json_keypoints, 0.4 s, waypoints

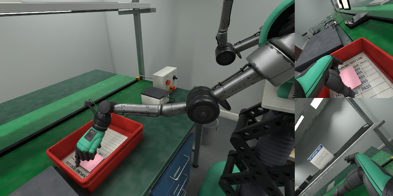R 457 57 1401, 44 89 -6, 90 -44 7, 96, tips 15 -12 123, 21 106 124, 4 106 125, -13 107 122, -28 104 102. L 574 541 814, 21 0 -98, 4 -100 0, 63, tips 15 7 124, 15 -99 126, 6 -44 74, -10 -41 64, -22 -40 58. Camera 102 727 1300, 54 -68 -48, -80 -59 -7
{"right": {"points": [403.4, -50.0, 1408.4, 404.6, 82.7, 1396.7, 508.5, 31.9, 1405.4], "thumb": [15.0, -12.0, 123.1], "index": [21.1, 105.6, 124.2], "middle": [4.0, 106.3, 125.3], "ring": [-12.5, 106.7, 121.6], "little": [-28.1, 104.4, 102.2]}, "left": {"points": [548.5, 540.2, 931.3, 575.8, 499.0, 814.3, 572.7, 582.4, 813.9], "thumb": [15.1, 7.1, 124.5], "index": [14.6, -99.3, 125.7], "middle": [6.1, -43.6, 73.7], "ring": [-10.3, -41.0, 64.5], "little": [-21.9, -39.6, 58.4]}}

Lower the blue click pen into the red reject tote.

{"right": {"points": [403.7, -55.2, 1408.0, 406.6, 77.5, 1396.4, 509.8, 25.3, 1405.0]}, "left": {"points": [548.3, 536.6, 940.7, 575.3, 500.8, 823.6, 572.6, 573.2, 823.2], "thumb": [15.1, -2.7, 124.0], "index": [14.7, -92.0, 125.8], "middle": [6.1, -43.5, 74.3], "ring": [-10.3, -40.5, 66.0], "little": [-21.4, -38.6, 60.0]}}
